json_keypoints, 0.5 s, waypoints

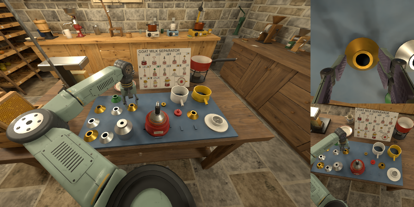R 725 106 50, 0 0 -100, -27 96 0, 56. Base. Head -5 45. Camera 237 -7 529, 70 -6 -71, -9 -100 0
{"arm": {"points": [724.7, 105.9, 169.9, 734.8, 69.7, 49.8, 714.6, 142.5, 49.9]}, "base": [0.0, 0.0, 0.000], "head": [-0.086, 0.785]}

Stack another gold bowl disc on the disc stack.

{"arm": {"points": [724.5, 106.1, 170.1, 727.4, 96.5, 50.1, 722.0, 115.8, 50.1]}}
